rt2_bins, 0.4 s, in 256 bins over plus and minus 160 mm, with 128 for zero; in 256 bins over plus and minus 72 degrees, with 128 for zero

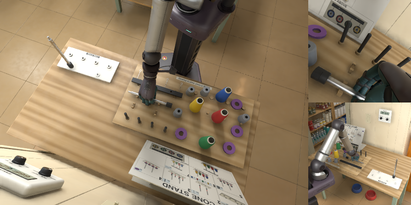R 515 165 32, -6 16 -99, 93 37 0, 11, tips 15 33 125, 21 59 126, 4 60 125, -12 59 122, -28 57 109. Base. Camera 764 361 871, -27 -20 -94, -65 76 2

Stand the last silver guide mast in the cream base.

0 129 124 151 124 128 127 255 128 134 126 128 124 126 129 126 128 128 126 127 128 128 128 128 128 128
